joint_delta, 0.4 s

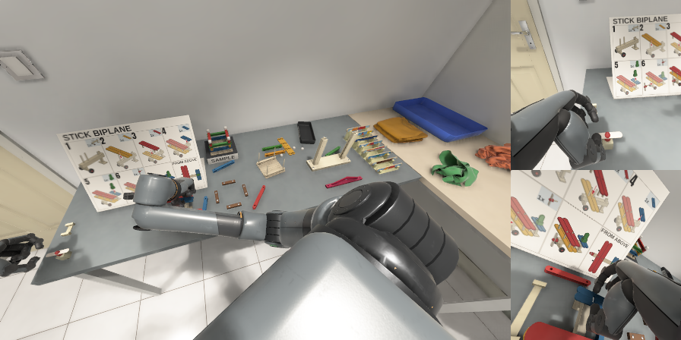R joints 25 6 -42 96 -12 -109 83, 536 -55 62, -7 3 -100, 74 -67 -8, 9, tips 17 28 108, 25 62 109, 6 45 64, -14 42 56. L joints 54 76 -73 75 141 -34 -19, 628 358 64, -7 -54 -84, -99 13 0, 9, tips 17 -28 108, 26 -64 109, 6 -43 75, -13 -40 67. Torso joints 637. Base. Camera 111 -49 610, 52 -41 -75, -62 -78 0

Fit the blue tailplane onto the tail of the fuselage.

R493501496491498514505491t501506498i500493497m500500500r500500500 L500500500500500500500499t500500500i500500500m500500500r500500500 B500500500
